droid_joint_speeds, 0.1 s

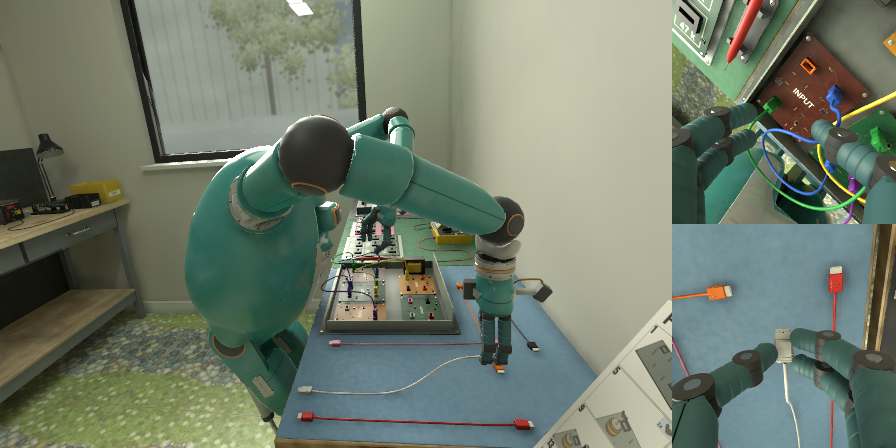R joints 124 86 -122 102 -72 64 -56, 473 -379 96, -1 1 -100, -7 -100 -1, 9, tips 0 -13 145, 12 13 146, -12 13 146. L joints 125 50 -103 126 -59 77 34, 267 123 117, -36 25 -90, 51 -75 -42, 42, tips 0 30 145, 12 -29 146, -12 -29 147. Torso joints 438. Base. Camera 305 -937 501, -13 95 -28, 99 11 -8

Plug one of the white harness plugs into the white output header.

[0.48, 0.51, 0.20, 0.40, 0.06, 0.76, 0.07, 1.00, 0.000, 0.000, 0.000, 0.000, 0.000, 0.000, 0.000, 0.000, 0.000, 0.00, 0.19, 0.06, -0.14, 0.17, -0.10, 0.20, 0.67, 0.000, 0.000, 0.000, 0.000, 0.000, 0.000, 0.000, 0.000, 0.000, 0.000, 0.000, 0.000, 0.00]
